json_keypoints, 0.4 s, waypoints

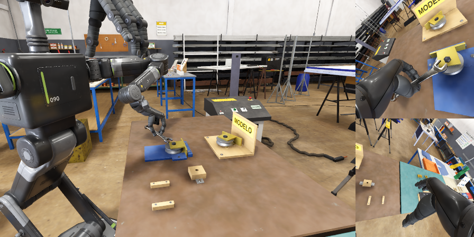R 493 -213 403, 0 0 -100, 100 0 0, 96, tips 15 -12 123, 21 106 124, 4 106 125, -13 107 122, -28 104 102. L 362 205 54, 2 3 -100, -57 -82 -4, 12, tips 15 -32 124, 23 -60 125, 7 -60 125, -11 -43 56, -22 -41 51. Base. Camera 728 -525 394, -32 89 -32, 94 34 -1
{"right": {"points": [493.2, -213.7, 523.5, 435.3, -213.2, 403.4, 551.3, -213.4, 403.5], "thumb": [14.9, -12.0, 123.1], "index": [21.1, 105.6, 124.2], "middle": [3.9, 106.3, 125.3], "ring": [-12.5, 106.7, 121.6], "little": [-28.1, 104.4, 102.2]}, "left": {"points": [359.5, 201.3, 174.4, 352.9, 191.8, 53.8, 371.4, 218.5, 55.1], "thumb": [15.2, -32.4, 124.1], "index": [23.0, -60.1, 125.3], "middle": [7.0, -59.6, 125.5], "ring": [-10.5, -42.5, 55.8], "little": [-21.9, -41.4, 51.2]}, "base": [0.0, 0.0, 0.000]}

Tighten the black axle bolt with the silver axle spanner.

{"right": {"points": [493.1, -213.5, 523.5, 435.2, -213.1, 403.5, 551.2, -213.2, 403.6]}, "left": {"points": [358.6, 199.0, 170.0, 357.3, 196.3, 49.6, 368.5, 212.8, 50.7], "thumb": [17.1, -52.5, 116.4], "index": [21.9, -51.0, 122.4], "middle": [5.4, -49.6, 120.7], "ring": [-10.7, -42.8, 55.4], "little": [-21.4, -41.0, 51.7]}}
